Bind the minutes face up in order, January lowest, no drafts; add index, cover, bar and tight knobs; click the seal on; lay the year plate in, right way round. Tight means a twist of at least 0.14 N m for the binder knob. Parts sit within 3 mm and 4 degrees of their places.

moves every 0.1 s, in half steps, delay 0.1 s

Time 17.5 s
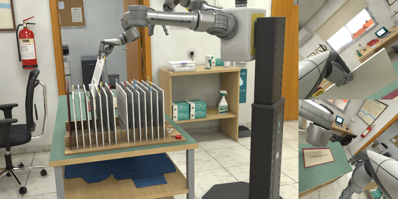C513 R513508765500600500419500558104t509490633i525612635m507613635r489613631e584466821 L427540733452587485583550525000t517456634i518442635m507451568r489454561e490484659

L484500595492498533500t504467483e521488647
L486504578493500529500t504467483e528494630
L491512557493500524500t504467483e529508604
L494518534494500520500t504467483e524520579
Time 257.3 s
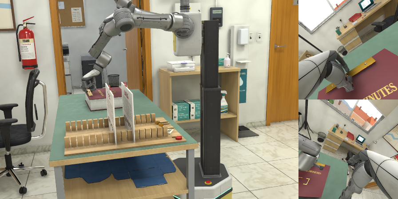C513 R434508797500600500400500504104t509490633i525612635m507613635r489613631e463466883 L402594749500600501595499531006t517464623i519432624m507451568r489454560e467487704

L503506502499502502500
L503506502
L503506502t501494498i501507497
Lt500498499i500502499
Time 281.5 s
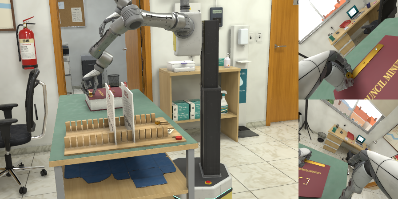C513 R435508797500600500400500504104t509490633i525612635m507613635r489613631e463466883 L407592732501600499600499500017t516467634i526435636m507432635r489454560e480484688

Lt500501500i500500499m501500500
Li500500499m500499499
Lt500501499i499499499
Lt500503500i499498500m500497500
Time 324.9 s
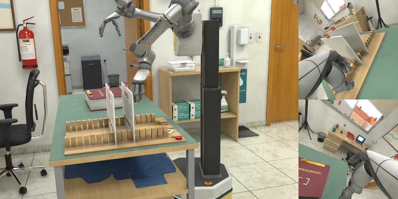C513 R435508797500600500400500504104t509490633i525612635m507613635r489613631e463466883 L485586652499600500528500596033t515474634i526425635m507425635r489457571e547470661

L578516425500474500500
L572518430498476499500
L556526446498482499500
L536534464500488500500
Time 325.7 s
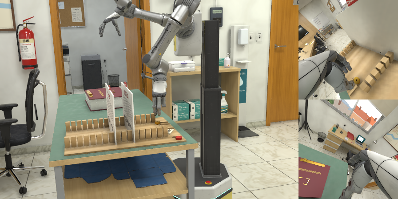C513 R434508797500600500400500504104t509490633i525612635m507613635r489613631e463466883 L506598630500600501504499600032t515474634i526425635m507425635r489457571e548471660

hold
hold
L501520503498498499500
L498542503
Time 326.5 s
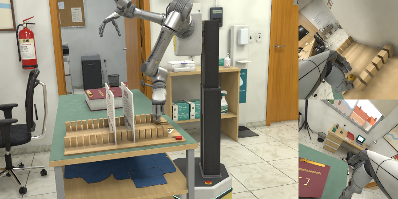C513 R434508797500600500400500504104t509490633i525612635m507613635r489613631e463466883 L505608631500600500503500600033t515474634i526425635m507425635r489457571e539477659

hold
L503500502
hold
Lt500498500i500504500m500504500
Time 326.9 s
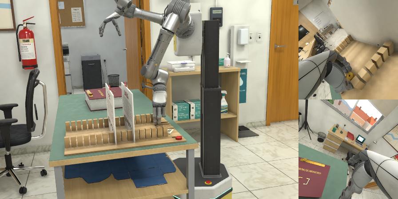C513 R435508797500600500400500504104t509490633i525612635m507613635r489613631e463466883 L506610631500600500503500600033t515474634i526425635m507425635r489457571e537479659

Lt501496500i500505500m500505500
Li500505500m500505500
Lt500501500i500505500m500506500
Li500505500m500506500
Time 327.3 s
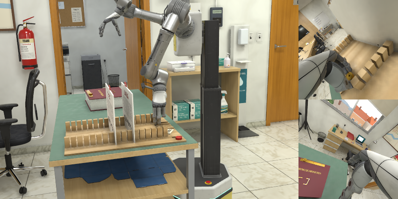C513 R434508797500600500400500504104t509490633i525612635m507613635r489613631e463466883 L506610631500600500503500600026t515472634i526430635m507429636r489457571e536479659

Li500505500m500506500
Li500505500m500506499
Lt500501500i500506500m500507499
Lt500499500i500501500m500502499
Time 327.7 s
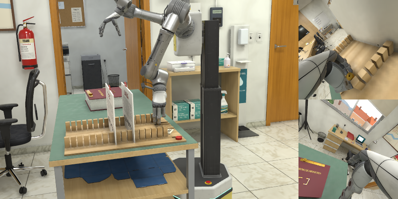C513 R434508797500600500400500504104t509490633i525612635m507613635r489613631e463466883 L506610631500600500503500600022t515474634i526435636m507435636r489457571e537479659

Lt501491499i499504499m499504498r500500499
Lt501483496i498507497m499508496r500500497
Lt502479494i498510496m499511495
Lt501481495i498511496r500500497
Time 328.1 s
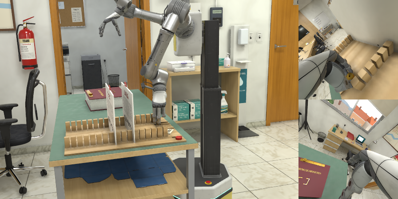C513 R434508797500600500400500504104t509490633i525612635m507613635r489613631e463466883 L505610631500600500503500600018t515471634i526437636m507436636r489456570e537479659

Lt501480495i498512496m499512495r500500497
Lt501480495r500500497
Lt501480494r500499497
Lt501480494r500499497
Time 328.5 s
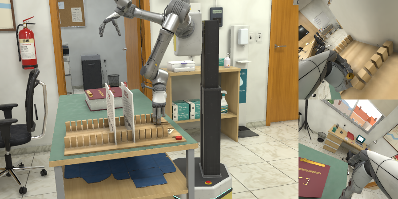C513 R434508797500600500400500504104t509490633i525612635m507613635r489613631e463466883 L505610631500600500503500600016t515470634i526438636m507438635r489456566e537479659

L503480502t501480494r500499497
L503446502t501480494r500499497
L496420509t500483495i498511496m500508497
L486410524t500485496i498510496m500504498r500499498
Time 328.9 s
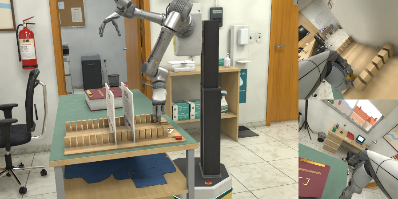C513 R434508797500600500400500504104t509490633i525612635m507613635r489613631e463466883 L506605631500600499503501600015t515470634i526438636m506441634r489455562e541475659

L467424545t500483495i497511496m500505498r500499499
L446454569t500481494i497512495m500507496r500499499
L431476584t500479493
L428484589t500480494
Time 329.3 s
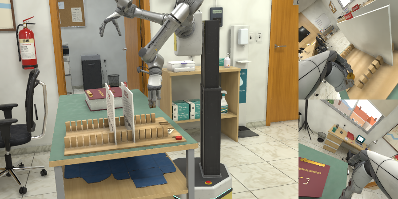C513 R435508798500600500400500504104t509490633i525612635m507613635r489613631e463466883 L499590640500600499503501600015t515470634i526437636m507440635r489454560e550469661

L429484590t500480494m499507497
L432482589t500480494
L435482589t500480494
L434484590t500480494e411516514
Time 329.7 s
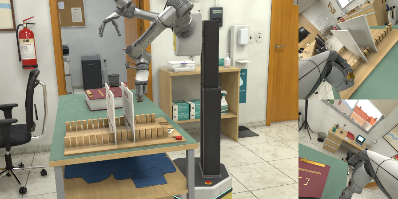C513 R434508797500600500400500504104t509490633i525612635m507613635r489613631e462466883 L483587658500600499503501600015t515470634i526438636m506440635r489454560e538473660

L432488589t500480494
L430490588t500480494
L432492589t500480494
L432492589t499480493m500506497
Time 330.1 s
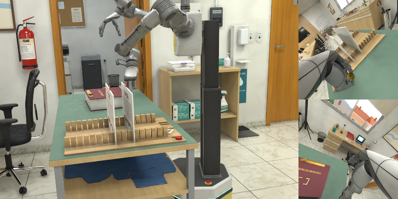C513 R434508797500600500400500504104t509490633i525612635m507613635r489613631e463466883 L468584677500600499503501600015t515470634i526438636m506440635r489454560e519476664

L433494588t499480493
L433496588t499480493i497513495
L432496589t499480494
L432496589t499480494e414518560
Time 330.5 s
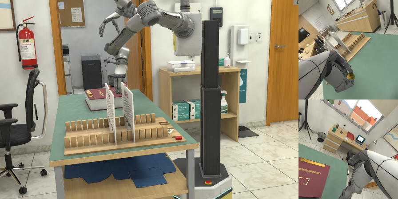C513 R435508797500600500400500504104t509490633i525612635m507613635r489613631e463466883 L452583696500600499503501600015t515469633i526437636m507440635r489454560e499481672

L432496589t499480494e417514565
L432496589t499480494
L433494588t499480494
L433494588t498480494
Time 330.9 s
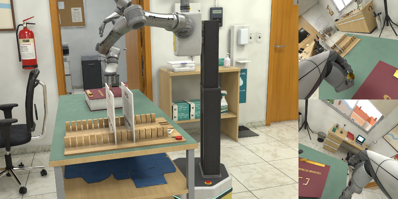C513 R434508797500600500400500504104t509490633i525612635m507613635r489613631e463466883 L437583715500600499503501600015t515470633i526437636m507440635r489454560e482485686

L433492588t498480494
L433492588t498480494m500506498
L432492589t498480494
L433492588t498480494
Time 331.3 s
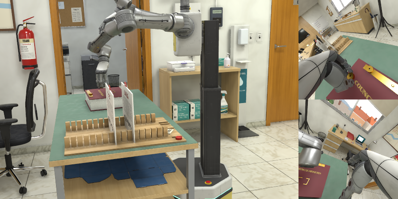C513 R434508797500600500400500504104t509490633i525612635m507613635r489613631e463466883 L422582734501600499503501600015t515470633i526437636m507440635r489454560e468489702

L433490588t498480494
L432490589t498480494
L435494584t498480494
L443500577t497480494
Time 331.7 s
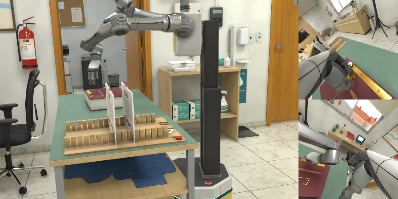C513 R434508797500600500400500504104t509490633i525612635m507613635r489613631e463466883 L406581753501600499503501600015t515470633i526437636m507440635r489454560e459493722

L458512558t497480494
L479526531t497480494
L494528508t497480494
L501518498t497480494
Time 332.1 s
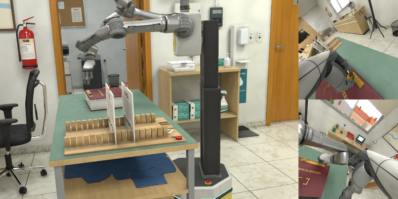C513 R434508798500600500400500504104t509490633i525612635m507613635r489613631e463466883 L396583766501600499503501600015t515470633i526437636m507440635r489454560e455498738

L502506497t497483495i498511496m499504498
Lt496486497i498510497m500503499
Lt496486497
Lt496486496
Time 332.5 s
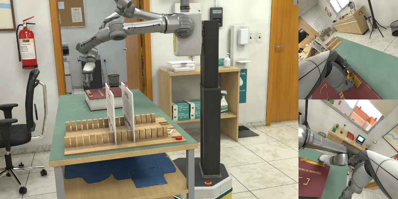C513 R435508797500600500400500504104t509490633i525612635m507613635r489613631e463466883 L396586765500600500503500600015t515470634i526437636m507440635r489454560e455500738

Lt496486496
L503498499t496486496
Lt495486496
Lt495486496
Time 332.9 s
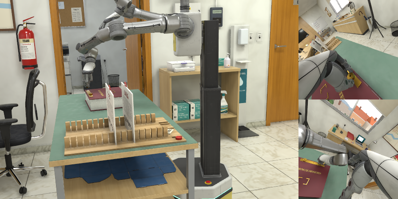C513 R434508797500600500400500504104t509490633i525612635m507613635r489613631e463466883 L396586765500600500503500600015t515470634i526437636m507439636r489454560e455500738

Lt495486496
Lt495486496
Lt495486496
L503498499t495486496
Lt495486496
Lt495486496
L504498501t495486496
L507506497t495486496
L508512496t495486496
L505512496t495486496
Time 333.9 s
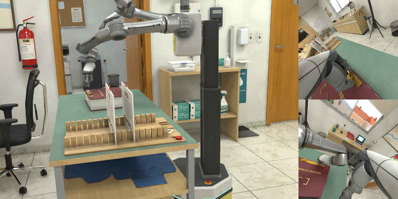C513 R435508797500600500400500504104t509490633i525612635m507613635r489613631e463466883 L396587765500600500503500600015t515470634i526437636m507439636r489454560e455500738

L503510499t494486496
L503506502t494486496
L502504504t494486496
Lt494486495
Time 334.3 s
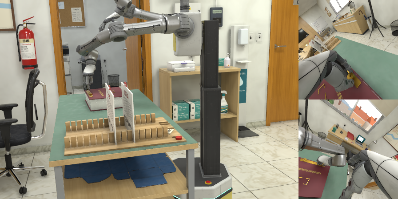C513 R434508797500600500400500504104t509490633i525612635m507613635r489613631e463466883 L397590764500600500503500600015t515470634i526437636m507439636r489454560e455502738

L502498501t494486496
L501500498t494484495i498511496m499504498
Lt494486496i499510496m499503498
L504498498t494486496
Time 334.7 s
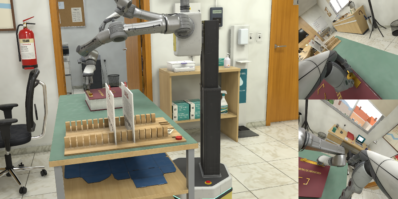C513 R435508797500600500400500504104t509490633i525612635m507613635r489613631e463466883 L397590764500600500503500600015t515470634i526437636m507440636r489454560e455502738

L506496499t494486496i498509497
Lt494486496
L504498501t494486496
L506498502t494486496
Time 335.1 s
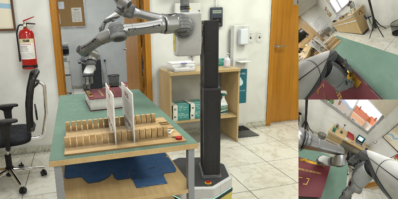C513 R434508797500600500400500504104t509490633i525612635m507613635r489613631e463466883 L397590764500600500503500600015t515470634i526437636m506439635r489454560e455502737

Lt494486496
L505496503t494486496i498510496
L502496504t494486496
L502498504t494486496
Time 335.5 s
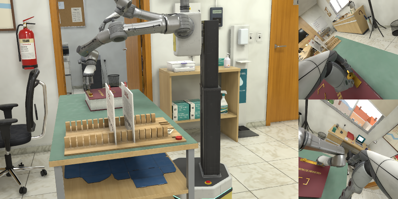C513 R434508797500600500400500504104t509490633i525612635m507613635r489613631e463466883 L397590764500600500503500600015t515470634i526437636m506439635r489454560e455502737

L501498503t494486496
L502500501t494486496m500503499
L503500499t494486496
Lt494486496
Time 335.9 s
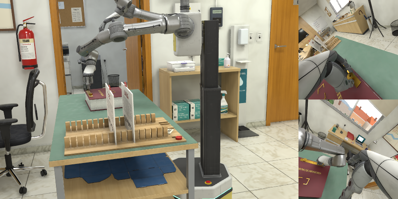C513 R435508797500600500400500504104t509490633i525612635m507613635r489613631e463466883 L397591764500600500503500600015t515470634i526437636m506439635r489454560e455502738

Lt494486496
Lt494486496
Lt494486496
Lt494486496
L503500502t494486496
L503502502500508500500t494486496
L501500503500550500500t494486496
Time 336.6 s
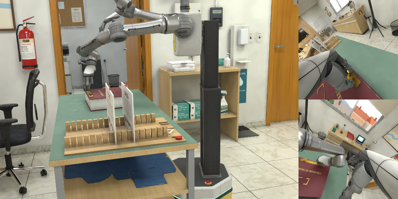C513 R435508797500600500400500504104t509490633i525612635m507613635r489613631e463466883 L397591764500600500504500600015t515470634i526437636m507439635r489454560e455503738

L499498502502594501500t494485496
L499498502502614501500t494483495i498511496m500504498
L499498502500618500500t495481494i498512495m500505498
L499498504501618498500t495480494i497513495m500506498
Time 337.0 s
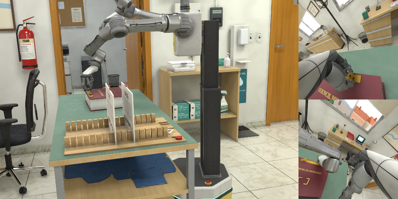C513 R435508797500600500400500504104t509490633i525612635m507613635r489613631e463466883 L396591764500600500566500575015t515470634i526437636m507439635r489454560e457496727

L501498506501616498500t495480494
L503498507503610499500t494481494
L505500506503604499500t495482494e522480457
L505498506502574501500t497491498i499506498m500503499e508482484
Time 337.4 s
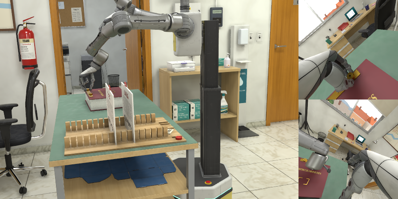C513 R434508797500600500400500504104t509490633i525612635m507613635r489613631e463466883 L396592765501600499600499499015t515469634i526437636m507439636r489454560e464490710

L504498505503532502500t500501500i500501500m500501500e502494497
Lt500501500i500500499m500500499
Lt500501500i500499500m500499500
hold
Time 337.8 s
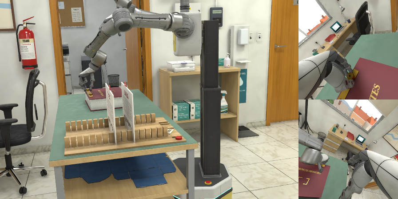C513 R434508797500600500400500504104t509490633i525612635m507613635r489613631e463466883 L396591765499600500597501475018t515471634i526435636m507437636r489454560e465486708

Lt500502500i500499500m500499500
Lt499505500i500495500m500495499r500501501
Lt499506500i500489499m500489498r500502505
Lt499503500i500492499m500487498r500501506
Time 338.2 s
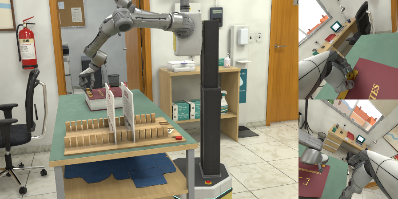C513 R435508797500600500400500504104t509490633i525612635m507613635r489613631e463466883 L396592765500600500597500476025t515474634i526432636m507434636r489454561e465486708

Li500496500m500493500r500500507
Lt500498500m500499501r500501506
Lt500497500
Lr500501503
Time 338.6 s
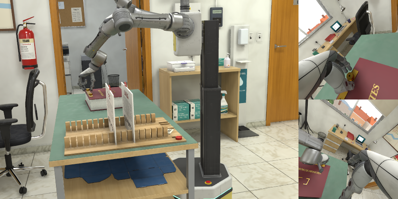C513 R435508797500600500400500504104t509490633i525612635m507613635r489613631e463466883 L396592765500600500597500476034t514475634i526425636m507425635r489456569e465486708

hold
Lt500499500
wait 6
L508500506498454499500e489524517
L508500506498406499500e480532537
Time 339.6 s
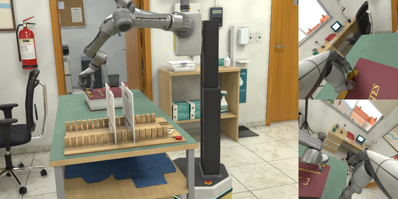C513 R434508797500600500400500504104t509490633i525612635m507613635r489613631e463466883 L396592765500600500598500480031t515473634i526426636m507426635r489456571e465486708

L504496505499386502500e468528565
L501496506499382502500
L501496506497382501500
L503498502496382499500
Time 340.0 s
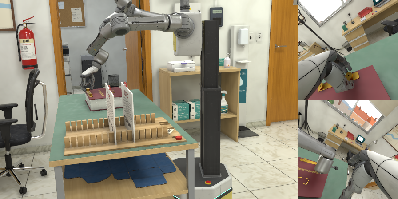C513 R435508798500600500400500504104t509490633i525612635m507613635r489613631e463466883 L396592766500600502580499560031t515473634i526426636m507426635r489456571e460492718

L503498499496382499500
L503498502498382499500
L503498502498382499500
L504498501498386499500i499502500m500502500
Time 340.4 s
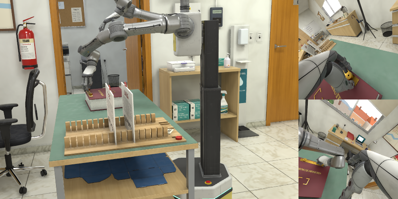C513 R434508797500600500400500504104t509490633i525612635m507613635r489613631e463466883 L396592766500600501504499600031t515473634i526426636m507426635r489456571e455502736

L506498502498428499500t501496500i500506500m500505500
L507500500498474499500i500506500m500505500
Li500506500m500505500
Lt500497501i500501500m500505500
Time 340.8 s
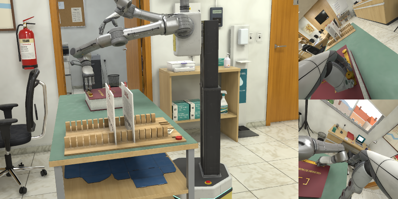C513 R434508798500600500400500504104t509490633i525612635m507613635r489613631e463466883 L396592766501600500461500592023t515470634i526431636m507430635r489456571e455510748

Lt500497501m500505500
Lt501496501m500506500
Lt501497500m500500499
Lt501495498i499504499m500503498
Lt501491497i499506498m499506497r500500497
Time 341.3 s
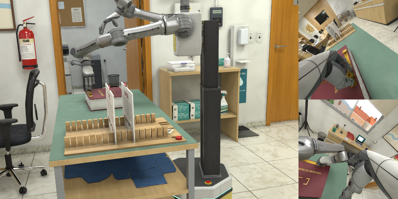C513 R435508797500600500400500504104t509490633i525612635m507613635r489613631e463466883 L396592766500600500462500592019t516467635i526431636m507433636r489456571e455510748

L502496501499506502500t501490497i499507498m499507497
L502496501501544503500t500492498i499505499m500506498r500500497
L502496501502588501500t500492498r500500497
L502496501500612500500t500491498m500507498r500500497
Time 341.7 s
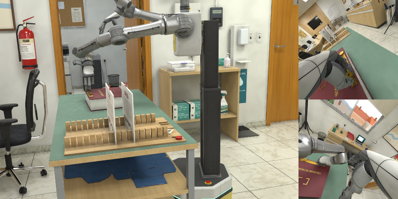C513 R434508798500600500400500504104t509490633i525612635m507613635r489613631e463466883 L396592766499600500483500599016t516466634i526433635m506434636r489456568e455508745

L502496501500618500500t500490497i499505498m500507497r500500497
L501496503500618500500t500489497m500507497r500499497
L502496504500618500500t500489497r500499497
L502496504501618498500t500488496r500499497
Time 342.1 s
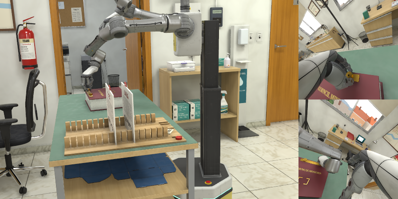C513 R435508797500600500400500504104t509490633i525612635m507613635r489613631e463466883 L396592765500600500565500576016t516466634i525434635m506434635r489456564e457496728

L502496504501616498500t500488496r500499497
L505496503502614501500t500488496i500504499
L507496504503610499500t500490498i500503500m500505498r500499499e526480448
L504496505503574499500t500496499i500501500m500502499e513482477
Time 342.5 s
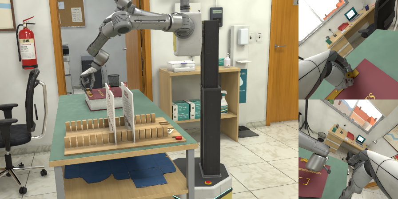C513 R434508797500600500400500504104t509490633i525612635m507613635r489613631e463466883 L397592765501600499600499499016t516466634i526433635m506434635r489454561e463490711

L501494506503528502500t500501501i499500500m500501500r500501501
Lt500501500m500499500
Li500499500
Lt500500499i500498499
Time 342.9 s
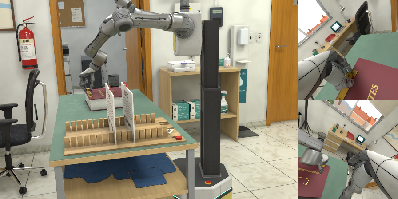C513 R434508798500600500400500504104t509490633i525612635m507613635r489613631e463466883 L396591766500600500597500476020t515469635i525433635m506432636r489455561e465487708

L504500501t500501499i500497499m500499499
Lt499505499i500494500m500494499r500500502
Lm500492499r500501506
Lt500503500m500494500r500501506
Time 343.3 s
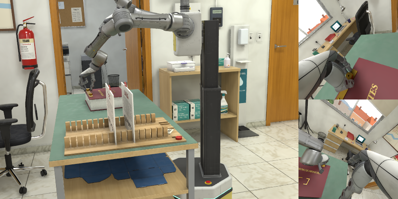C513 R434508797500600500400500504104t509490633i525612635m507613635r489613631e463466883 L396592766500600500597500476027t515472634i525429635m506429635r489455563e465487708

Li500498501m500499501r500501506
Lr500500504
Lr500500503
hold
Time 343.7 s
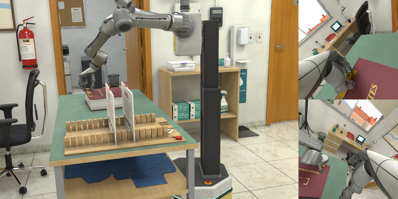C513 R435508797500600500400500504104t509490633i525612635m507613635r489613631e463466883 L396592766500600500597500476032t515473634i526426636m506426636r489456570e465487707

hold
L503498502501452498500
L502498501500402500500
L499496502499384502500
L499496504497382501500
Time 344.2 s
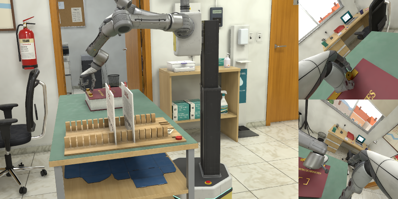C513 R435508797500600500400500504104t509490633i525612635m507613635r489613631e463466883 L396592765501600501599499511031t515473634i526426636m506426636r489456571e463489711

L501498503496380499500
L503498502496380499500
L504498501497382501500
L502498501497382501500
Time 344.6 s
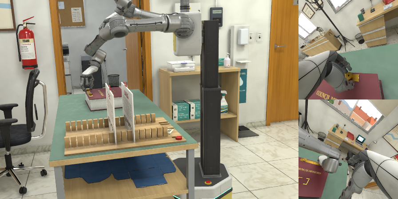C513 R434508798500600500400500504104t509490633i525612635m507613635r489613631e463466883 L396592766500600501554499584031t515473634i526426636m506426636r489456571e457497728

L502498501498382499500
L504498501498390499500i500503500m500503500
L507498500498432499500t501496501i500506500m500506500
Li500506500
